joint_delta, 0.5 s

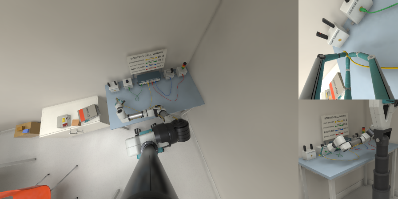R joints 34 0 -91 84 -20 -75 -94, 538 231 73, 79 17 -59, -58 -12 -81, 7, tips 0 -14 200, 8 2 198, -7 2 198. Torso joints 480. Base. Camera 30 -19 1180, 35 -10 -93, -27 -96 0

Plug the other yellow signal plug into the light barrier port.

R544353546217548545563499t500500500i486498495m514498495 B500500500
